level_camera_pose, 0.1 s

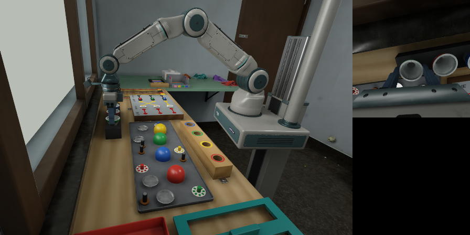R -244 328 726, 0 100 1, -20 -1 98, 57. Camera 408, 3 39 92, 100 -8 0
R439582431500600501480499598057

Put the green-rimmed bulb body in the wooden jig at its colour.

R439581431500600501480499598052
